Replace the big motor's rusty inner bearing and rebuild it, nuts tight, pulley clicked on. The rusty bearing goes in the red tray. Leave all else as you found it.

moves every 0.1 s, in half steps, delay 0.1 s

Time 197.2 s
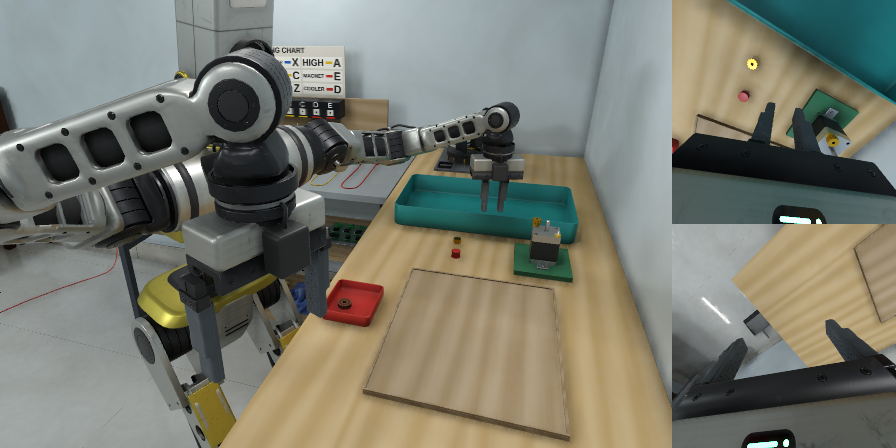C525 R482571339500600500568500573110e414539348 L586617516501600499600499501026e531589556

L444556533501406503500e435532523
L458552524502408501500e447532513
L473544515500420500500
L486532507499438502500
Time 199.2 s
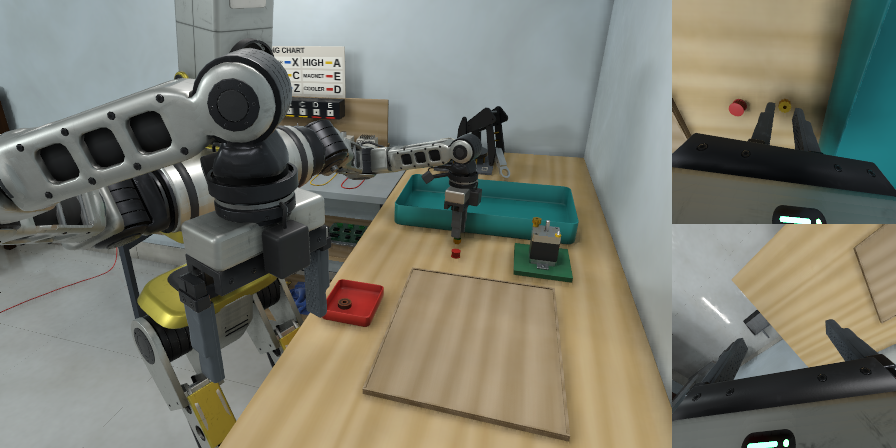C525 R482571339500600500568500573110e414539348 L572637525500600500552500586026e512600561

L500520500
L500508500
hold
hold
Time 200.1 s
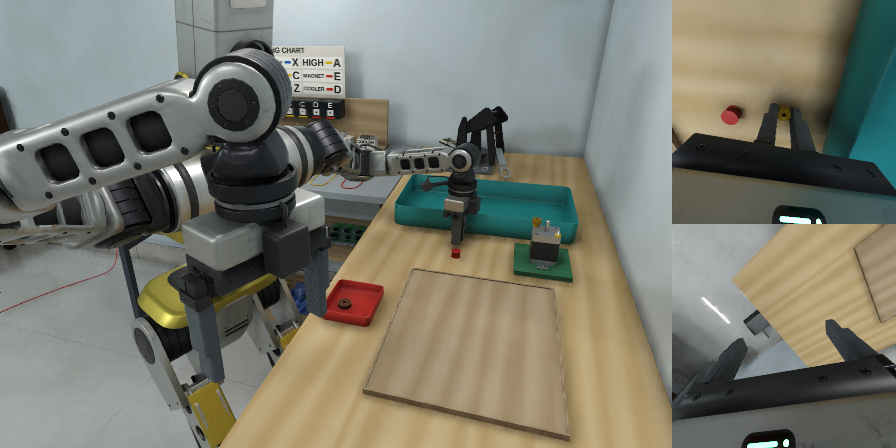C525 R482571339500600500568500573110e414539348 L572642525500600500552500586018e511601561

L501494498500490500500
L503486499500470500500
L509476493500448500500
L519464486500430500500e530476499
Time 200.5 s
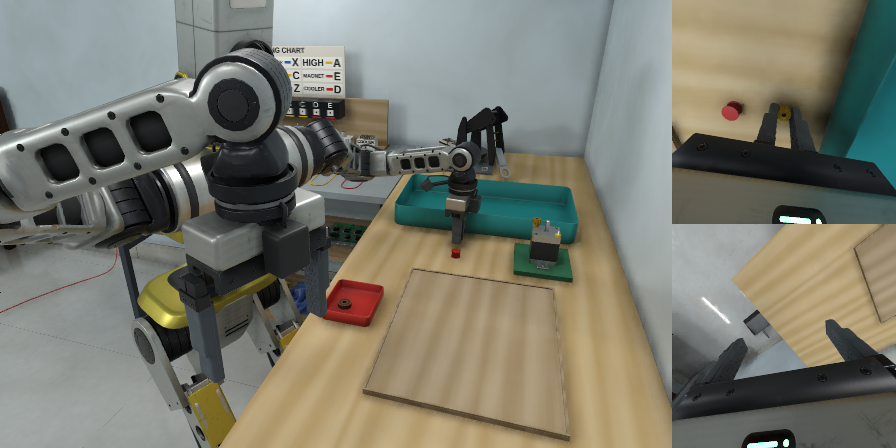C525 R482571339500600500568500573110e414539348 L572640525500600500543500590018e511601561

L532452474500422500500e551458497
L547442463500420500500
L558438452500420500500
L564438448500418500500
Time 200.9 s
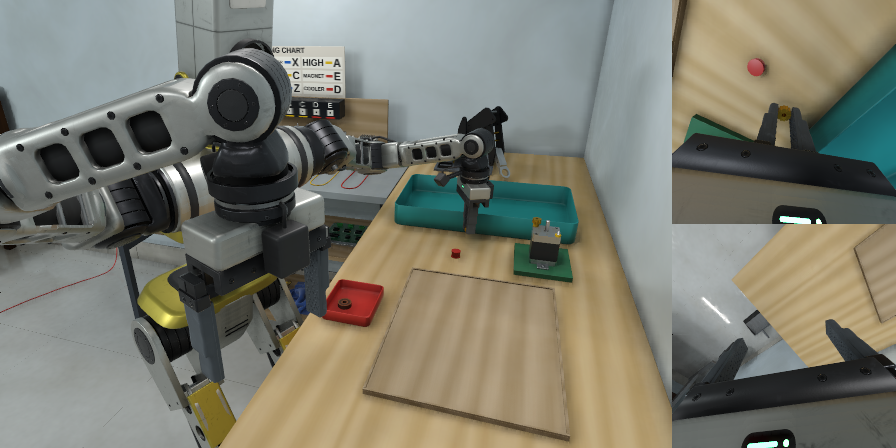C525 R482571339500600500568500573110e414539348 L579630519500600500489500599018e522595559

L569440446500418500500
L572444443498418499500
L576450440499418497500
L576454440501418498500
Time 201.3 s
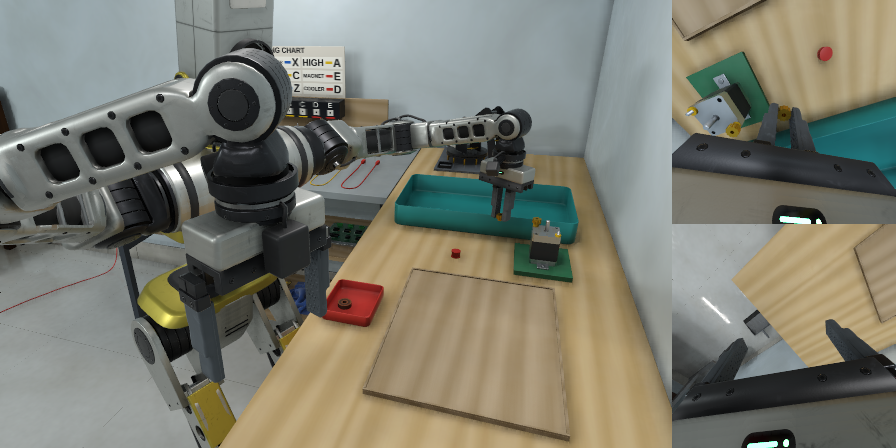C525 R482571339500600500568500573110e414539348 L593617508499600500434499575018e539578552

L576464440500418500500
L576476440498418499500
L564496448499420497500
L548520461499420497500
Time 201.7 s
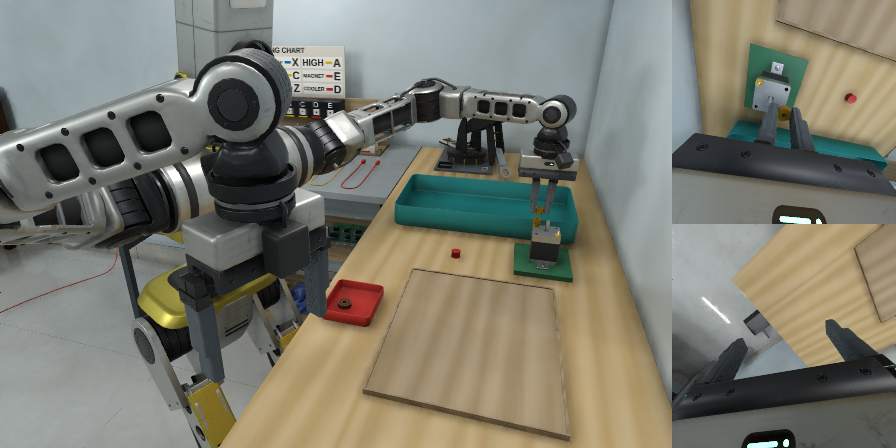C525 R482571339500600500568500573110e414539348 L612609493499600500401499515018e553551531

L529534477498428499500
L513534490500446500500
L503526499500468500500
L499514502500486500500
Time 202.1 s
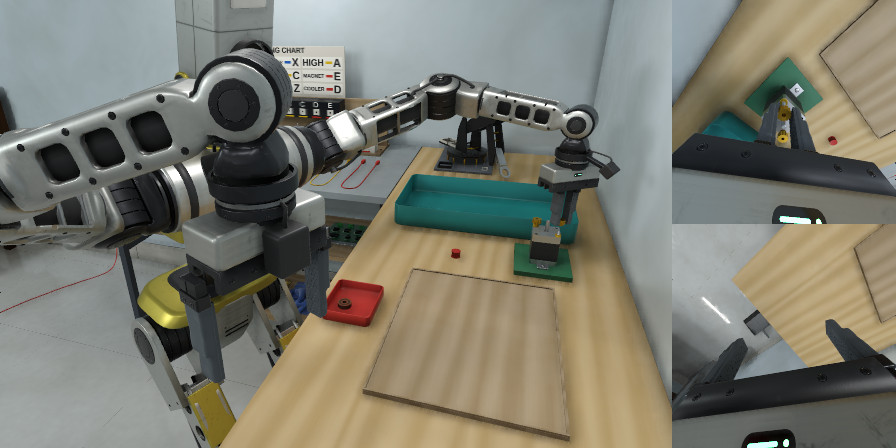C525 R482571339500600500568500573110e414539348 L617614489499600500404500471018e555551525

hold
L500500500
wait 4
L500502500
hold
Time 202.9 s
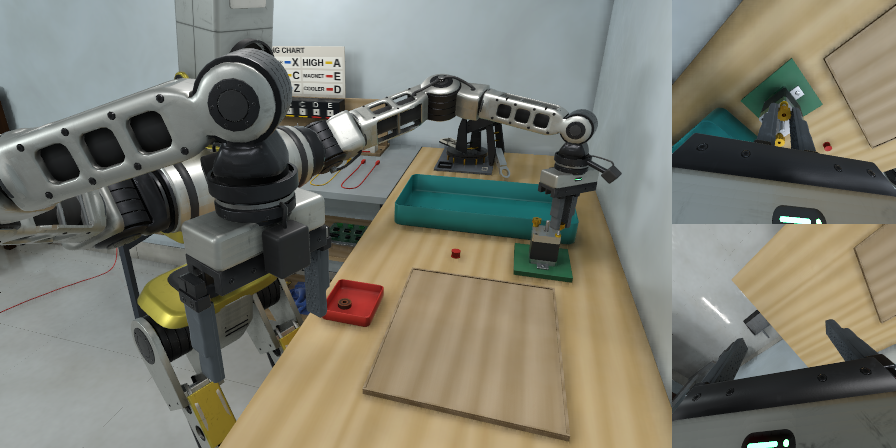C525 R482571339500600500568500573110e414539348 L617616489499600500406500465018e555551525

L501504498
L501506498
L500508500
L500510500
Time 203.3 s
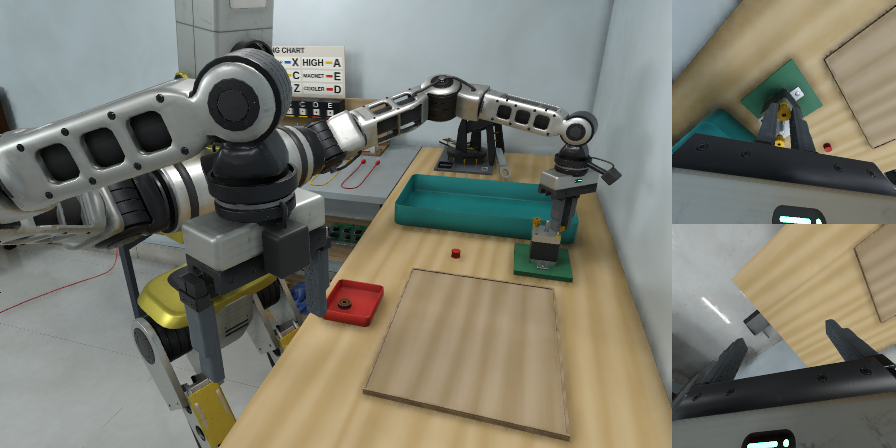C525 R482571339500600500568500573110e414539348 L617617489499600500406500465018e556552525

L500510500
L500508500
L500504500
hold
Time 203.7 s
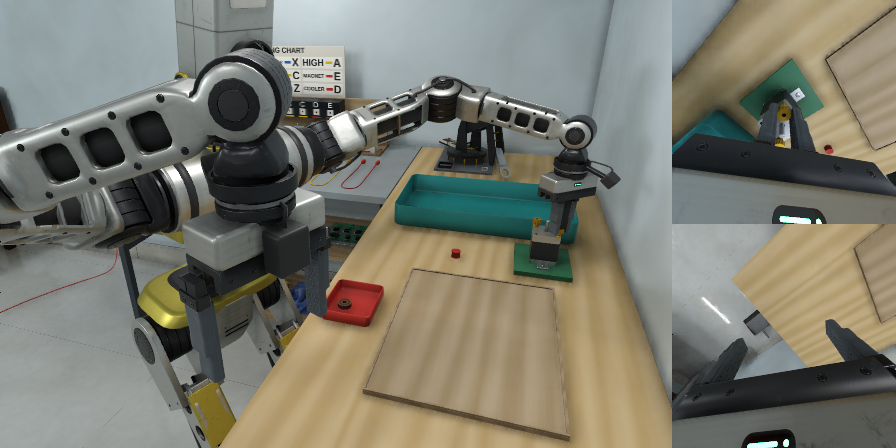C525 R482571339500600500568500573110e414539348 L617618489499600500406500465018e556552525

hold
L500502500500548500500e500510506
L500502500500598500500
L500502500500618500500e499500502
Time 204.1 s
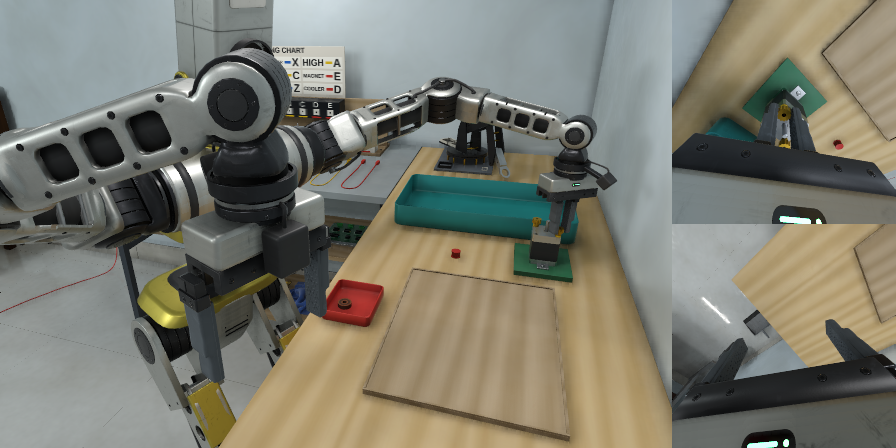C525 R482571339500600500568500573110e414539348 L617618489500600500400500500018e556553525

L500502500500620500500
L500502500500620500500
L500502500500620500500
L500502500500620500500
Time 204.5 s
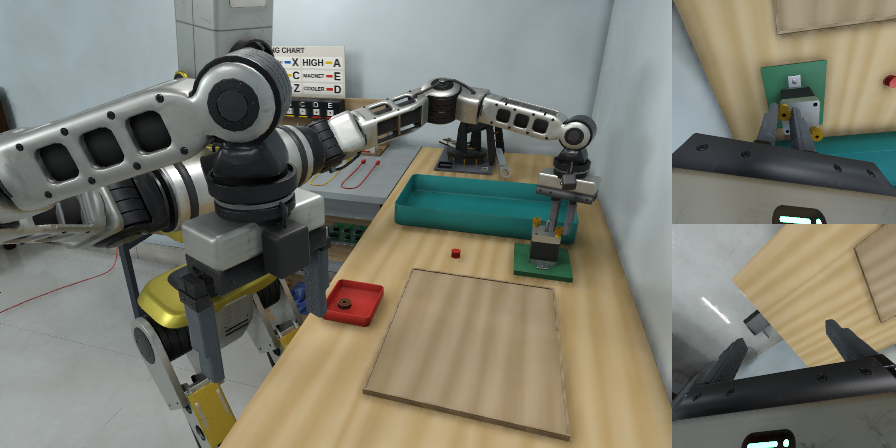C525 R482571339500600500568500573110e414539348 L617619489500600501438500578018e556554526

L500502500500622500500e498494499
L500502500500622500500
L500502500500620500500
L500502500500620500500
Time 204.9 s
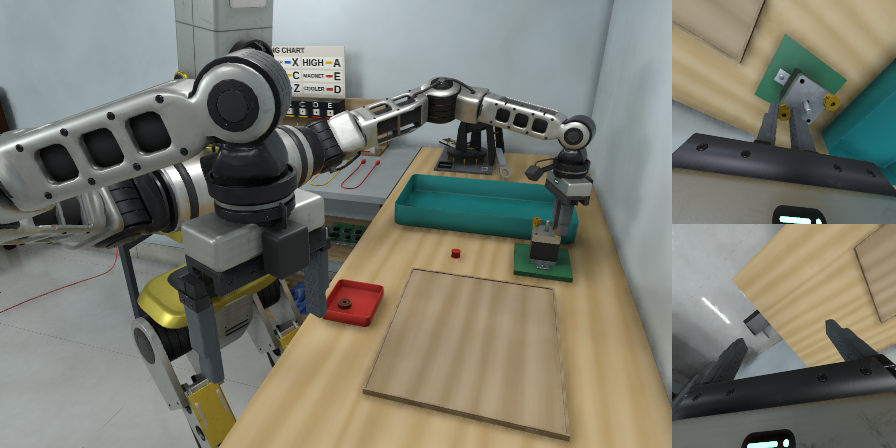C525 R482571339500600500568500573110e414539348 L617619489501600500523500597018e556553526

L500502500500620500500
L500502500500620500500e501496498
L500502500500620500500
L500502500500620500500
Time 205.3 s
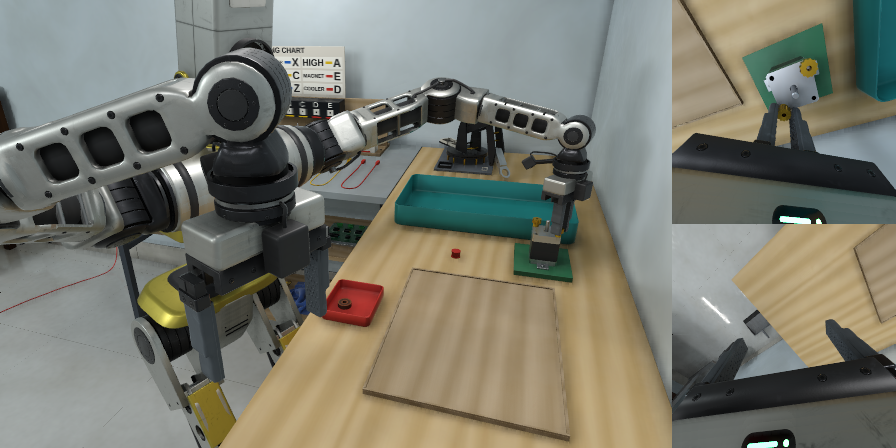C525 R482571339500600500568500573110e414539348 L617619489500600500585500552018e556553526

L500502500500620500500
L500502500500620500500
L500502500500620500500e499496497
L500502500500620500500
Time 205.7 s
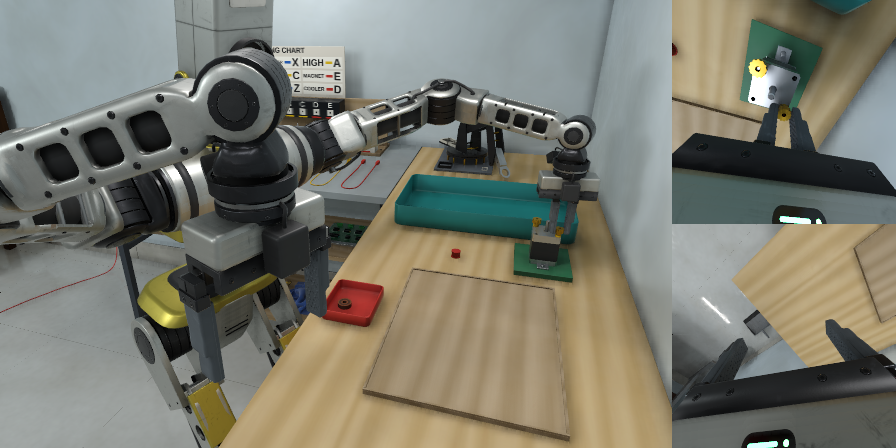C525 R482571339500600500568500573110e414539348 L617619489500600499594500466018e556554526

L500502500500620500500
L500502500500620500500
L500502500500612500500
L500502500500570500500
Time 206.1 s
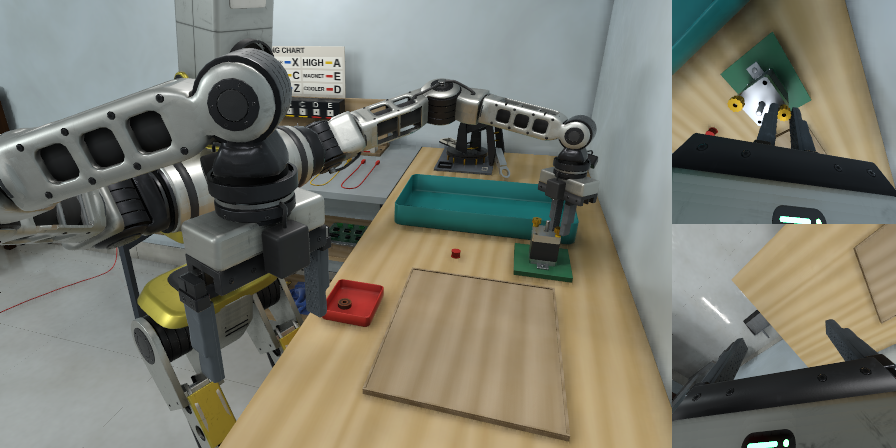C525 R482571339500600500568500573110e414539348 L617619489500600500533500405018e556554526

hold
L500502500500504500500
hold
hold
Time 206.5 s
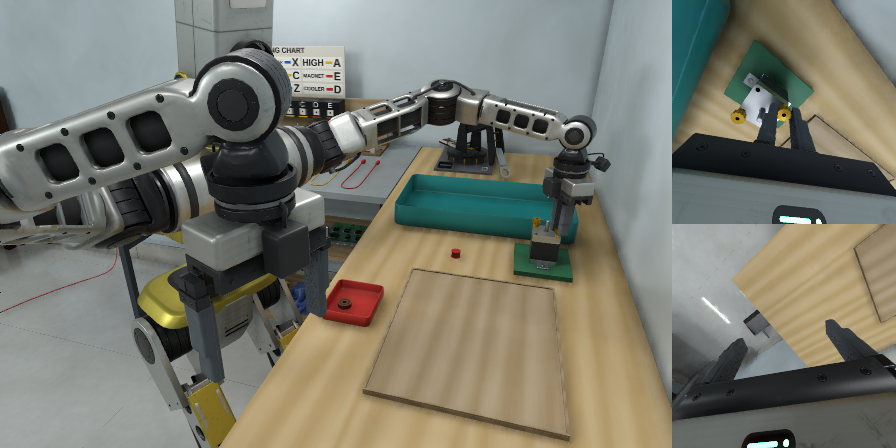C525 R482571339500600500568500573110e414539348 L617619489499600500512500401018e556554526

L500502500500498500515
L500502500500498500508
hold
hold
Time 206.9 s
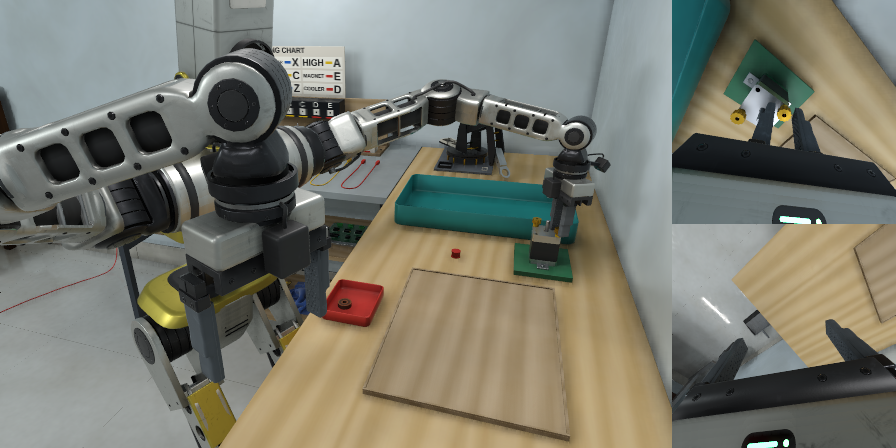C525 R482571339500600500568500573110e414539348 L617619489499600500512500401026e556554526

L501498498500492500500
L501498498500450500500e497486497
L500500500501404498500
L500500500501384498500
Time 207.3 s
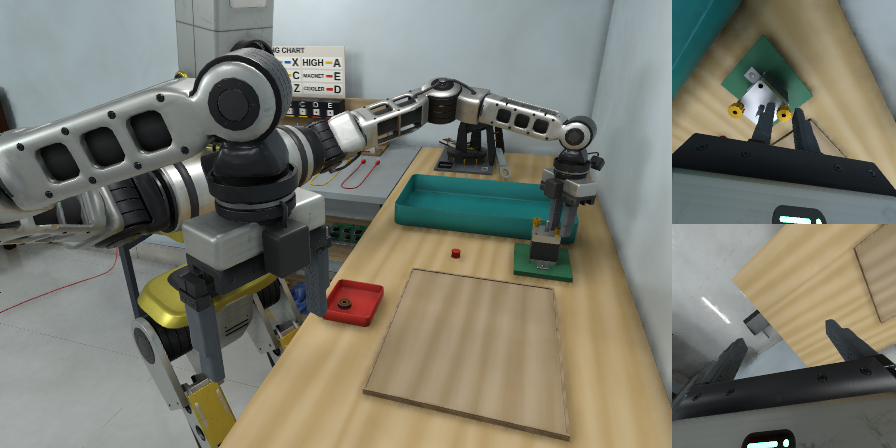C525 R482571339500600500568500573110e414539348 L617619489500600500537500407026e556553525

L500500500500382500500
L500500500500380500500
L500500500500380500500
L500500500500380500500
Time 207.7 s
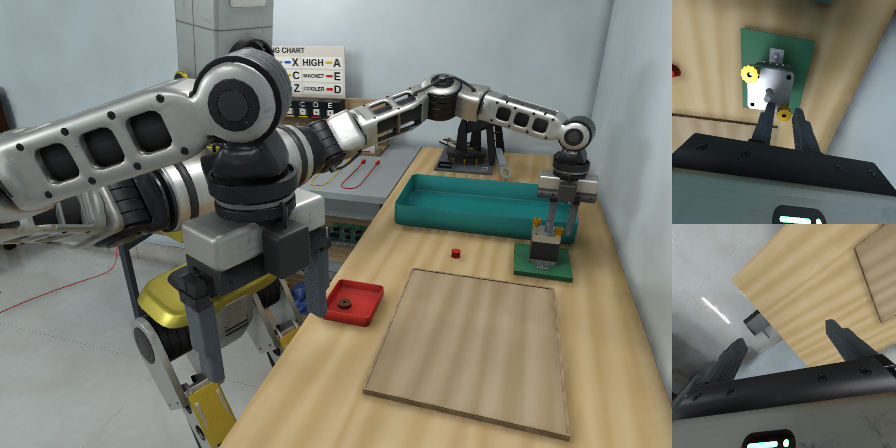C525 R482571339500600500568500573110e414539348 L617619489500600500596500471026e556551525

L502500501500380500500
L500500500500380500500
L500498500500380500500
L500500500500380500500
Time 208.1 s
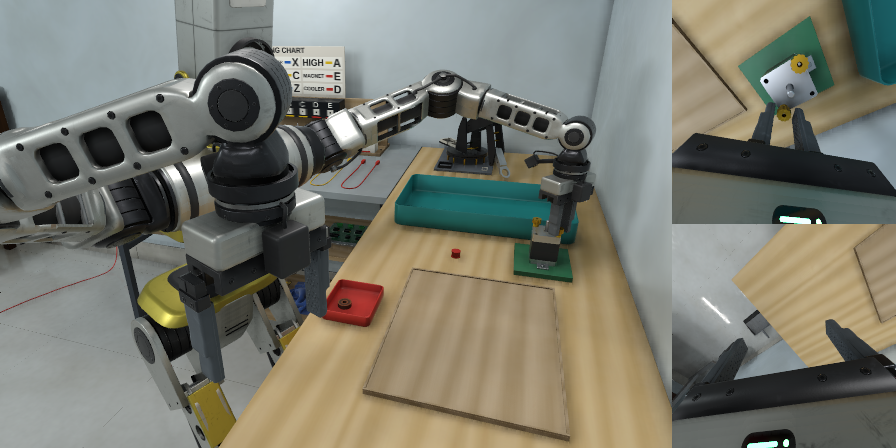C525 R482571339500600500568500573110e414539348 L617619489500600500582500557026e555549524

L500500500500380500500
L500500500500380500500e498484488
L500500500500380500500
L500500500500380500500
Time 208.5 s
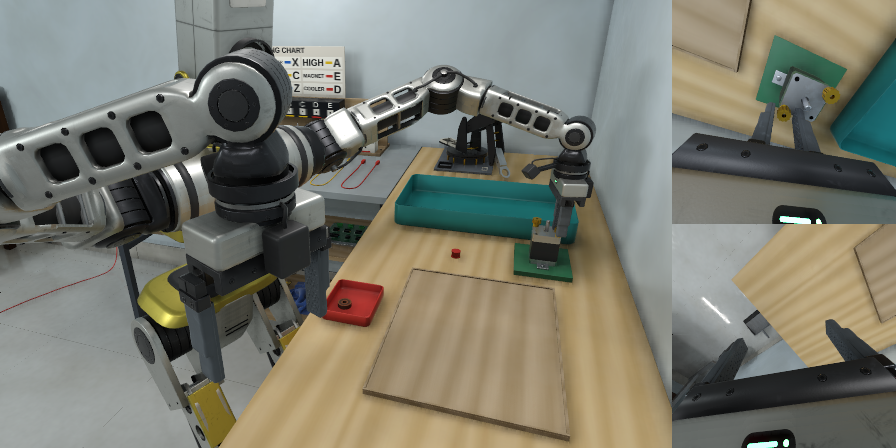C525 R482571339500600500568500573110e414539348 L617619489500600501507499600026e555547522

L500500500500380500500
L500500500500380500500
L500500500500380500500
L500500500500380500500
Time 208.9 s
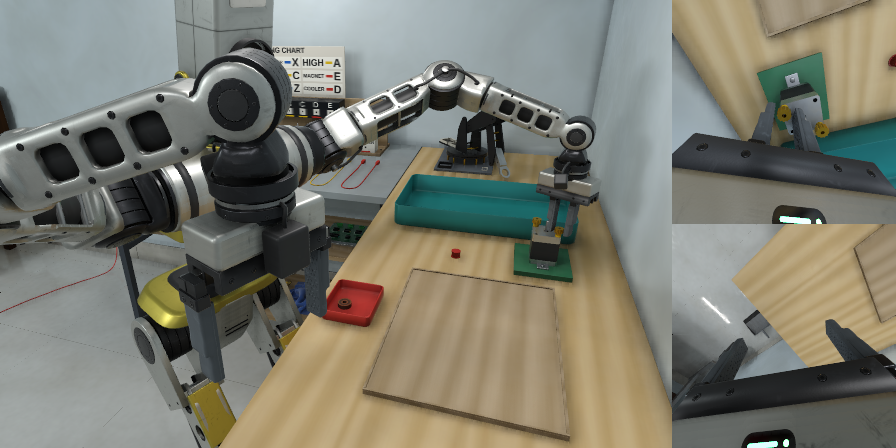C525 R482571339500600500568500573110e414539348 L617619489499600500419499559026e555543519

L500498500500382500500
L500500500501382498500
L500500500501388498500
L498500499500430500500
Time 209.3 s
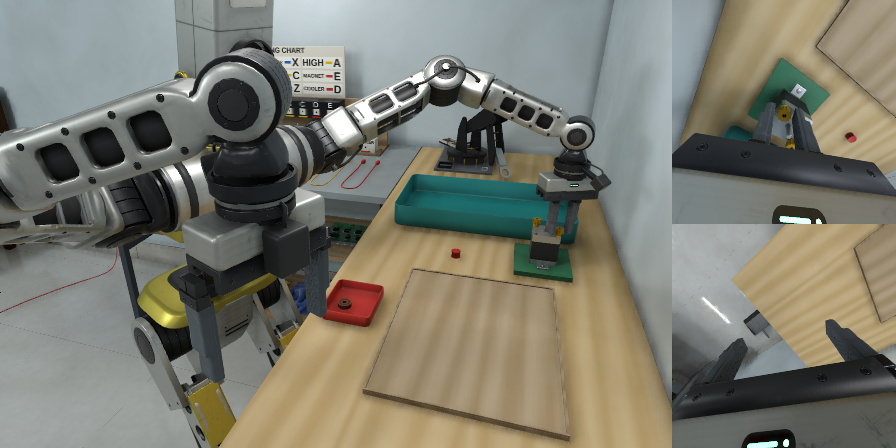C525 R482571339500600500568500573110e414539348 L617619489500600500401500485026e555541517

L500500500500474500500
L500500500500496500500
hold
L500500500500502500474
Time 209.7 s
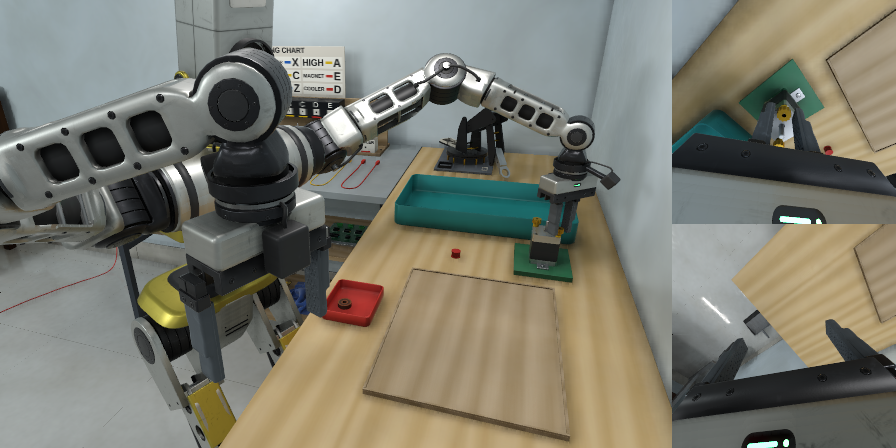C525 R482571339500600500568500573110e414539348 L617619489500600500406500465026e555540516

hold
hold
hold
L500500500500508500500
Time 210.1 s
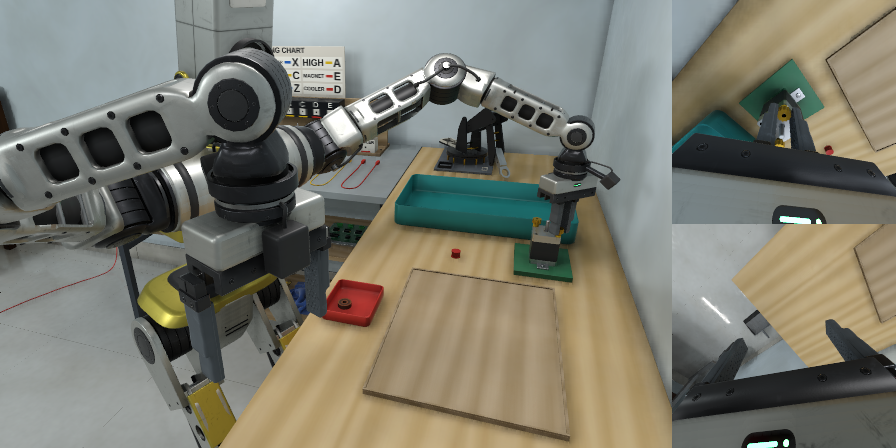C525 R482571339500600500568500573110e414539348 L617619489500600500406500465018e555540516

L500500500500550500500
L500500500500594500500
L500500500500614500500e502512512
L500500500500620500500
